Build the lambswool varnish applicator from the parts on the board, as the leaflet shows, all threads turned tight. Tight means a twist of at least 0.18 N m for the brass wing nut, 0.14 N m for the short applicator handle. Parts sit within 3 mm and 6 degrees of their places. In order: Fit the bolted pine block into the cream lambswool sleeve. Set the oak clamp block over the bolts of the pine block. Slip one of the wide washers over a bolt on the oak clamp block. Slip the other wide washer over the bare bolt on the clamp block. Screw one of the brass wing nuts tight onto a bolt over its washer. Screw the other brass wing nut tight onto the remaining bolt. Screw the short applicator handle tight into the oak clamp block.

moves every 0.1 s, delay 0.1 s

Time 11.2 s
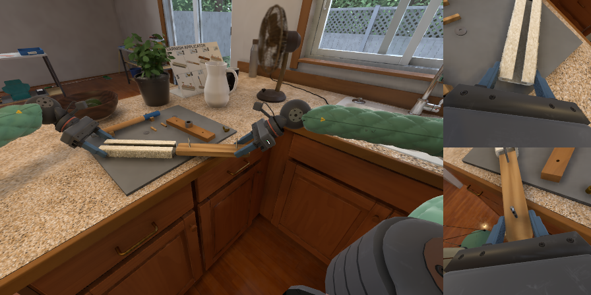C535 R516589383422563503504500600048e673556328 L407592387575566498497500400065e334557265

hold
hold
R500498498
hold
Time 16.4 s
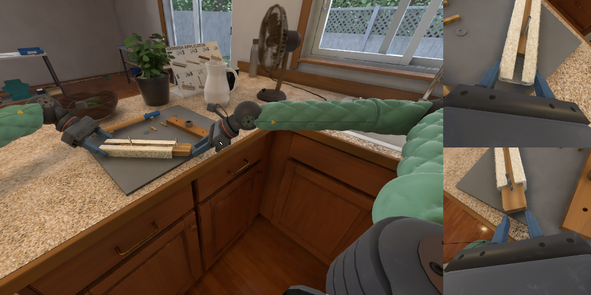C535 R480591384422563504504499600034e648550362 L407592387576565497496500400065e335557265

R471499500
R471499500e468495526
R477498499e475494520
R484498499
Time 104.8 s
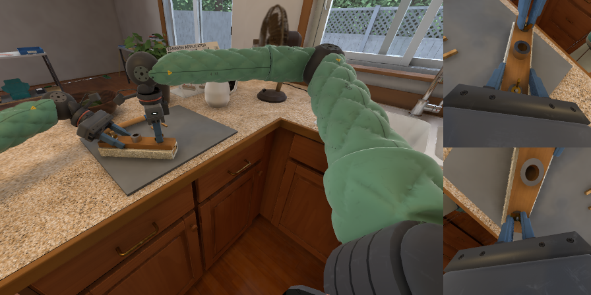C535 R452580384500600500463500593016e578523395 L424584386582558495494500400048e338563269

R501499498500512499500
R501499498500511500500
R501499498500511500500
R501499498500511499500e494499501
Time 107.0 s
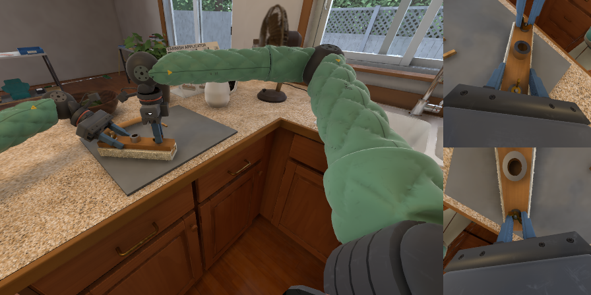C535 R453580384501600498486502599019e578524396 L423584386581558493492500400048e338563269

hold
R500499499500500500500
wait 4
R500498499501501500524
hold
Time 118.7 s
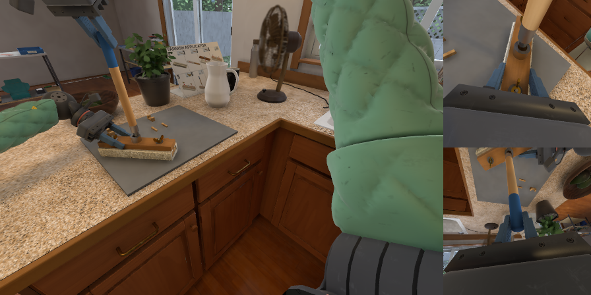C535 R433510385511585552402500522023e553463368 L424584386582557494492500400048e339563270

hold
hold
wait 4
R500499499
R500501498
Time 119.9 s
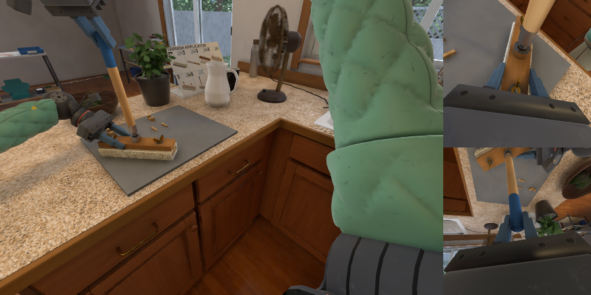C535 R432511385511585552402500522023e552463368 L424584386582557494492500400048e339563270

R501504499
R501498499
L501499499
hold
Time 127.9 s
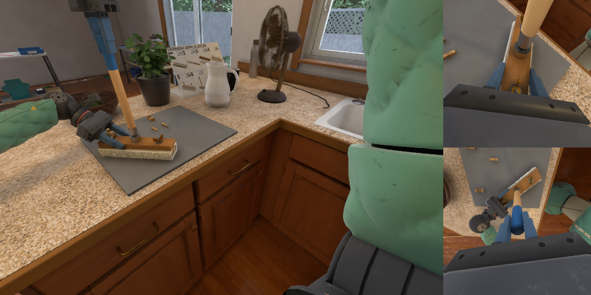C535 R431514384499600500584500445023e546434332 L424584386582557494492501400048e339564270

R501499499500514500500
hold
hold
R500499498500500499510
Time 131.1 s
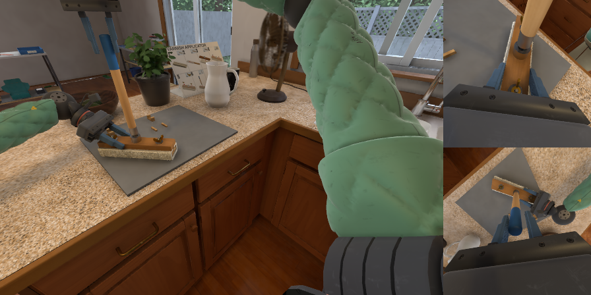C535 R432514383500600500417500445026e555487384 L424584385582557494492500400048e338563269

hold
R498499498500502500500
R499499498500519500500
R499500497500541501500e496491495
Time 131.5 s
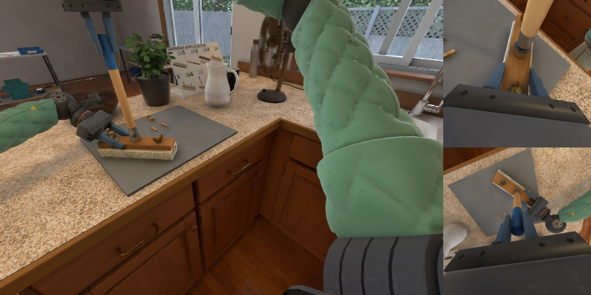C535 R432515384501600501425501434023e555488385 L424584385582557494492500400048e338563269

R499500497500553501500
R499499497499558501500e496484490
R498499498499557500500
R499499498500557500500e495484490
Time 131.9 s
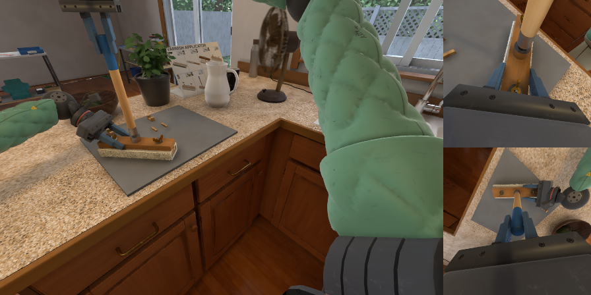C535 R431515383500600500400500509023e556479380 L424584385581558493492500400048e338563269

R499499499500556500500
R500499498500556500500e494482488
R500499498500557500500
R500498498500557499500e491481486
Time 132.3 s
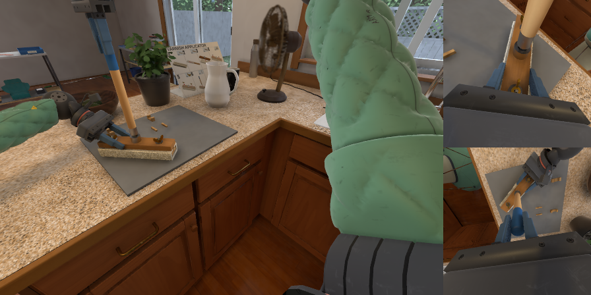C535 R431515383500600500432500573023e557473375 L424584385581558494492500400048e338563269

R500498499499556499500
R500498499499555499500e489482485
R501498498499555499500
R501498497499555499500e487481483
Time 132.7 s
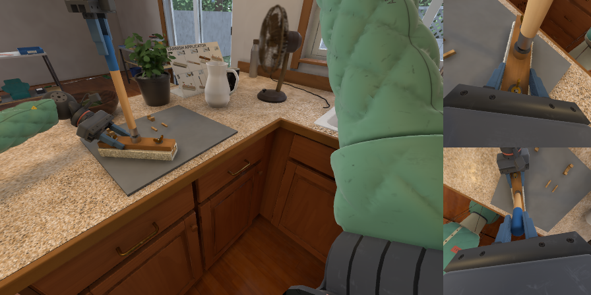C535 R431515384499600500510500599024e558463368 L424584385581558493492500400048e338563269

R500499497499557500500
R500499497499556500500e485481481
R500499498499555500500
R500499498499556500500e483480479
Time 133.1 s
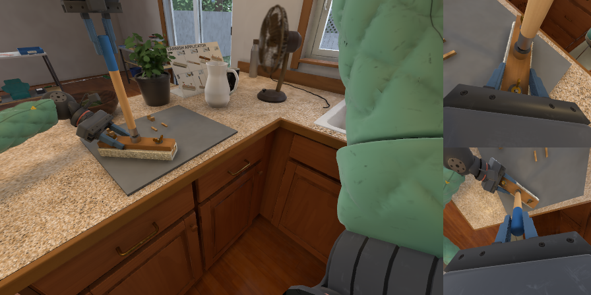C535 R431515384500600501581499559024e556453358 L424584385581558494492501400048e338564269

R500499498499556501500
R500499497500556501500e480480475
R500499498500555500500
R499500498500554500500e475482472
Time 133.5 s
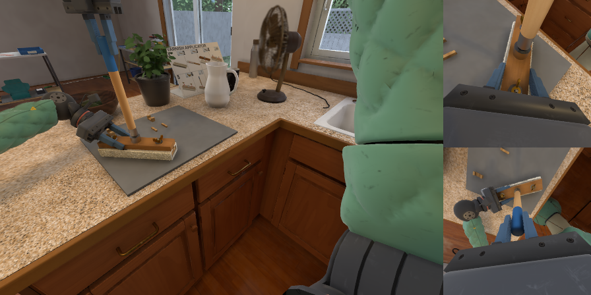C535 R431515384500600500595500469024e551440343 L423584386582557494492501400048e338564269

R500500498500537500500
R500500498
R500500499
R500500499500500499500
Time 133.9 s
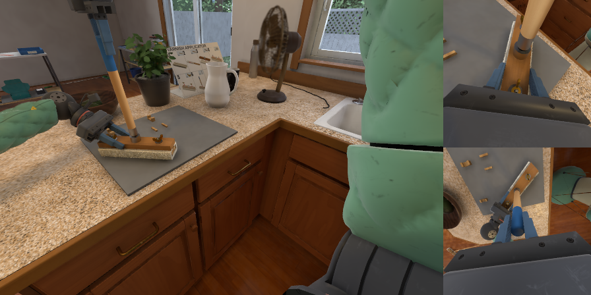C535 R431515384499600500573501432023e549436337 L424584386582557494492501400048e339564270

hold
R501499499500500500500
hold
R501499499
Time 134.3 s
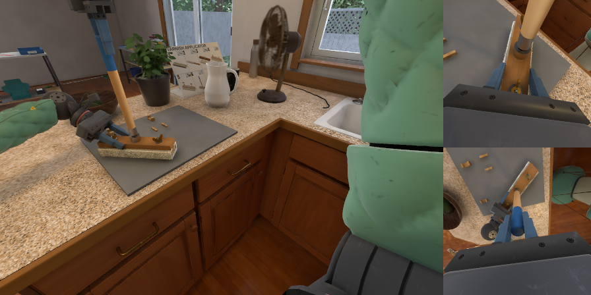C535 R431515384499600500572500431023e548436336 L423584386582557494492501400048e339564270

hold
R501499499500500500500
hold
hold
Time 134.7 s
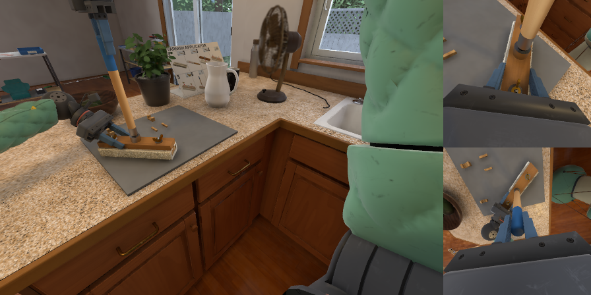C535 R432515385499600499572500431023e549436336 L424584386582557494492500400048e339564270

hold
hold
R501499499500500500500
hold
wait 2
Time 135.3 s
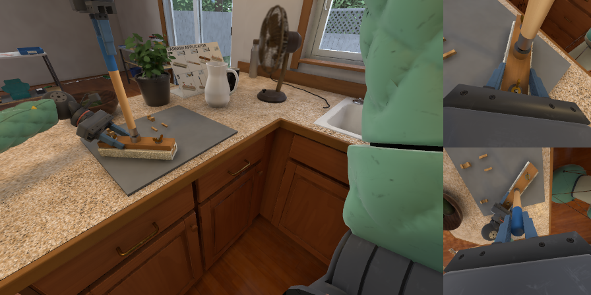C535 R432515385499600499572500430023e549436336 L424584386582558494492500400048e339563270

R500498498500500500510
R500498498500500500509
hold
R501499499
R502499499500499500500
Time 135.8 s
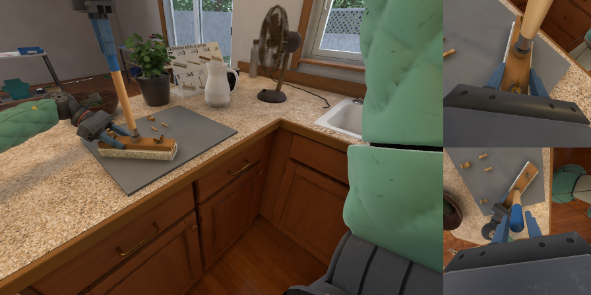C535 R432515384499600499572500430032e549436336 L424584386581558493492500400048e339563270

R501499498501484499500e500520531
R499499497501463499500e510541558
R499500499500450500500
R501500501500446500500
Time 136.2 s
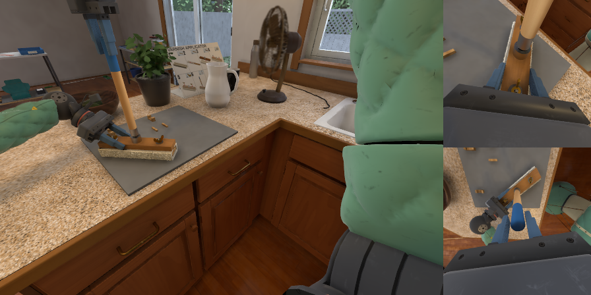C535 R431515384500600500595500470032e554447352 L424584386582558493492499400048e339563270

R500498498500444500500
R500498497500444500500e497530531
R500498498500445500500
R499499497499445500500e494527526
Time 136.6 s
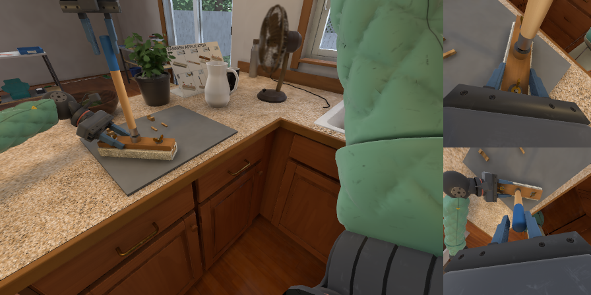C535 R431515384500600500587499550033e557458363 L424584385582557493492500400048e339563269

R499499498499444500500
R499499498500445501500e492526523
R500499498500445501500
R500499497500449500500e492517513
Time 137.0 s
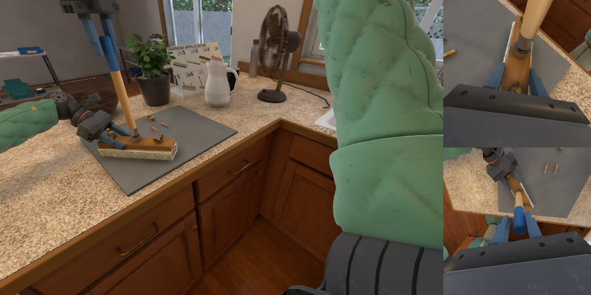C535 R431515384500600500531500595033e557466370 L424584385582558494492500400048e339563269

R501499497500449500500
R500498497500448500500e491520515
R501499498500446500500
R501499498500445500500e490523516
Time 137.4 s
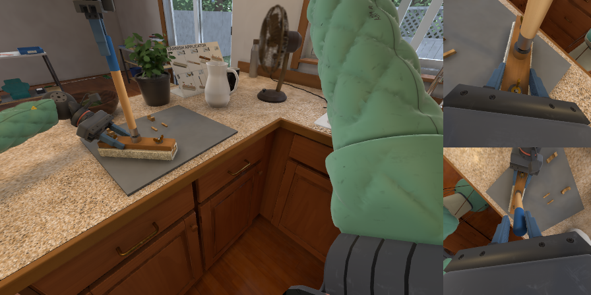C535 R431515383500600500446500584032e557475377 L424584385582558494492500400048e339563269

R501499499500444500500
R501498499500445500500e489523515
R501499498500444499500
R501499498500445499500e489522513
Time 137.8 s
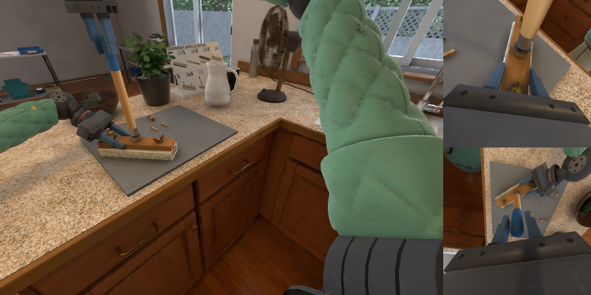C535 R431515383500600500403500526032e556481381 L424584385582558494492500400048e339563269

R501499499500445500500
R501498499500445500500e490521511
R501499499500451500467
R500499498500472500500
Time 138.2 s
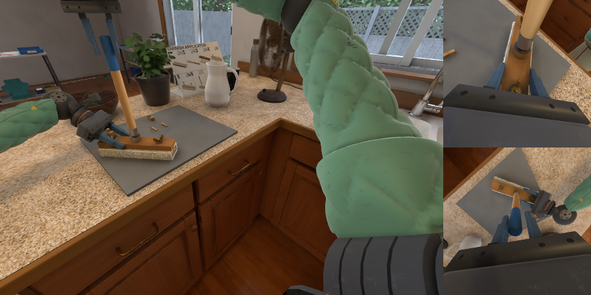C535 R432515383500600501415500447033e555489385 L424584385582557494492500400048e338563269

R499499498
R498499498500499500500
R498499498500507500500
R499499497500528501500e496493497
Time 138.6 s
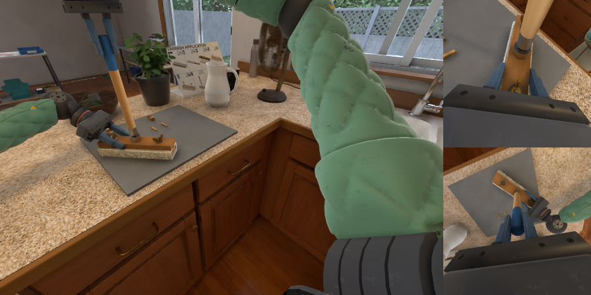C535 R432515383501600501422501437023e554491387 L424584385582557494492500400048e338563269

R499499497500548501500
R499499497500555501500e497486492
R498499498499557500500
R498499498499557500500e495484491
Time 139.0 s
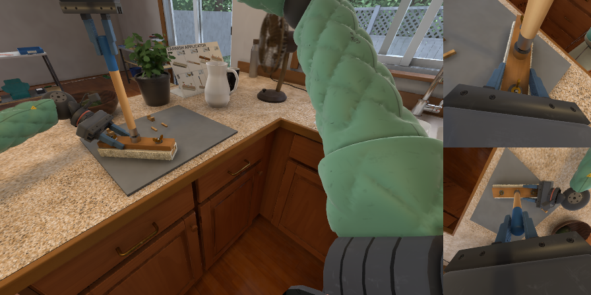C535 R432515383500600501400500497023e555486384 L424584385581558494492500400048e338563269

R499499498500557500500
R499499498500556500500e495484490
R500499499500556500500
R500499499500556499500e493483489
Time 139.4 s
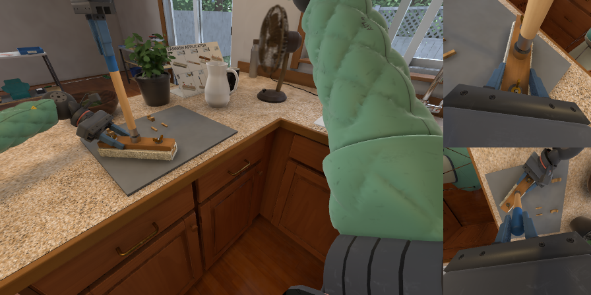C535 R431516383500600500431500573023e557478379 L424584385581558494492500400048e338563269

R500499498500556499500
R500498498499555499500e491482487
R500499498499556499500
R500499498499555499500e489482486
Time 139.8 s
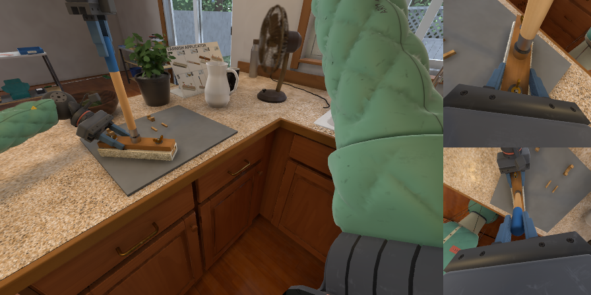C535 R431516384499600501508499600024e558469373 L424584385581558493492501400048e338563269

R500498498499556500500
R500499498499557500500e488481483
R500499498498556500500
R499499497499555500500e487481482
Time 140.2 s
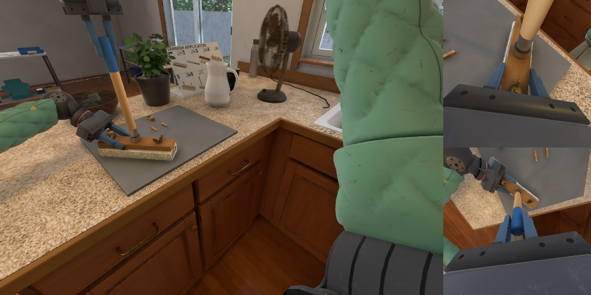C535 R431516384500600501580499560024e557459364 L424584385581558494492501400048e338563269

R500499498499556501500
R500499497500556501500e485480478
R500499498500556501500
R499499498500557500500e480479474
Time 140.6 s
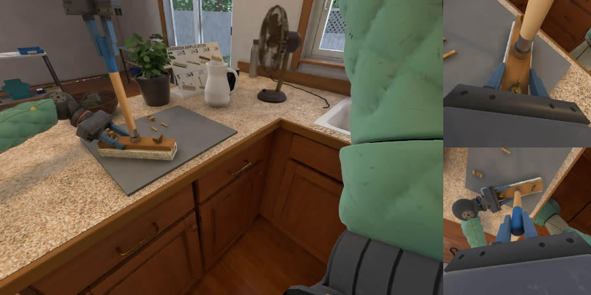C535 R431516384500600500598500481024e555449354 L423584385582557494492501400048e338564269

R500499498500549500500
R500499498500529500500
hold
hold
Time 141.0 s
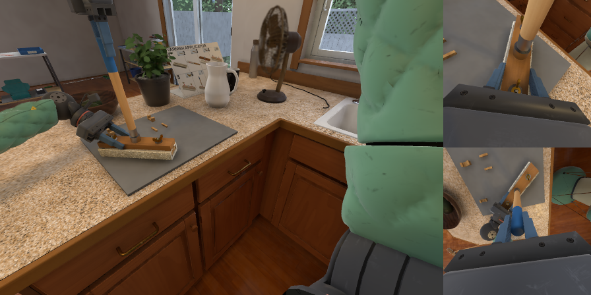C535 R431516384499600500573500431023e552441344 L424584386582557494492501400048e339564270

hold
hold
R501499499500500500500
hold
hold
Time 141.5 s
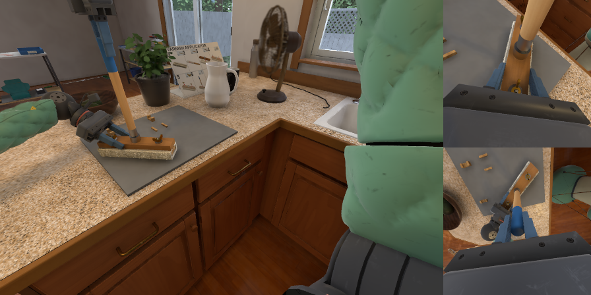C535 R431516384499600500572500431023e552441344 L423584386582557494492501400048e338564270

hold
R501499499500500500500
hold
hold
hold
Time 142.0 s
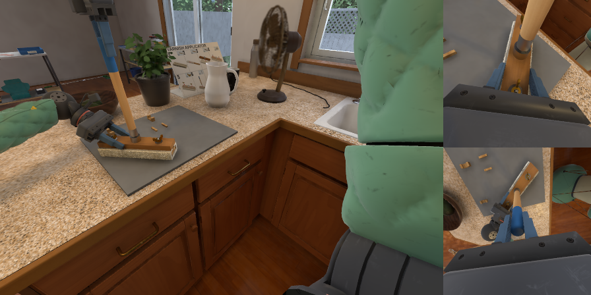C535 R432516384499600499572500430023e552441344 L424584386582558494492501400048e339563270

R500498498500499500510
R500498498500499500509
hold
hold
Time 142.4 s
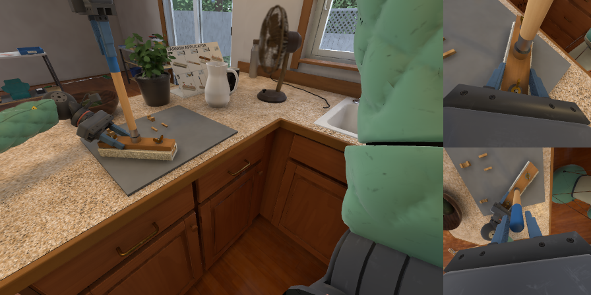C535 R431516384499600499572500431032e552441343 L424584386581558493492500400048e339563270

R502498499500498500500
R501499498501481499500
R500500498501459499500
R499500499500447500500e500528536
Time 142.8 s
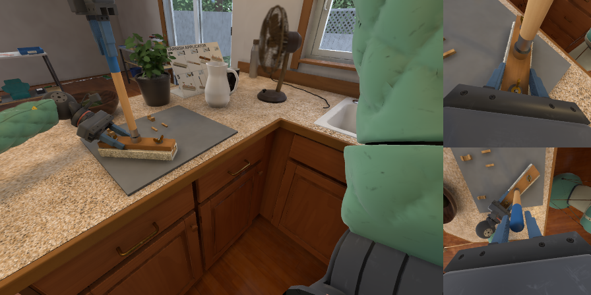C535 R431516384500600500585500447032e553442345 L424584386581558494492500400048e339563270

R500499500499444500500
R501499498500443500500e499530533
R501499498500443500500
R500498498500445501500e496528528
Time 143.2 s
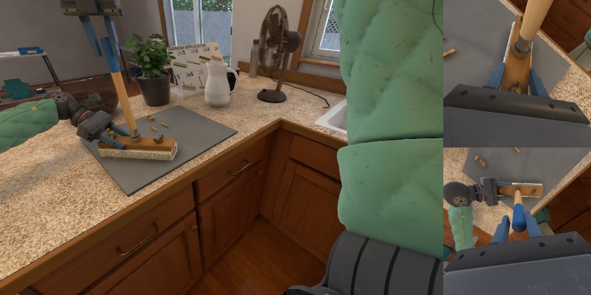C535 R431516384500600500593500538033e557456361 L424584385582558494492500400048e339563269

R499499498500445501500
R500499498500444500500e493527524
R500499498500444500500
R500499498500445500500e492526522
